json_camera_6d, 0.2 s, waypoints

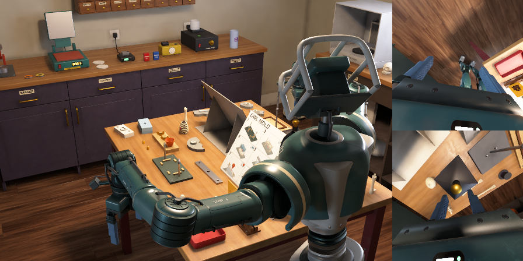R 454 -82 1977, 2 90 44, 3 -44 90, 46. L -192 271 1239, 1 90 44, 44 -40 80, 110. Base. Camera 1053, -1 -90 -44
{"right": {"position": [0.454, -0.082, 1.977], "rotation": [-0.999, 0.010, 0.036, 0.028, -0.445, 0.895], "gripper": 0.046}, "left": {"position": [-0.192, 0.271, 1.239], "rotation": [-0.896, -0.192, 0.401, 0.445, -0.399, 0.802], "gripper": 0.110}, "base": [0.000, 0.000, 0.000]}

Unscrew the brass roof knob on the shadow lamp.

{"right": {"position": [0.454, -0.081, 1.977], "rotation": [-0.999, 0.010, 0.036, 0.028, -0.445, 0.895], "gripper": 0.040}, "left": {"position": [-0.192, 0.271, 1.239], "rotation": [-0.896, -0.192, 0.401, 0.445, -0.399, 0.802], "gripper": 0.110}, "base": [0.000, 0.000, 0.000]}
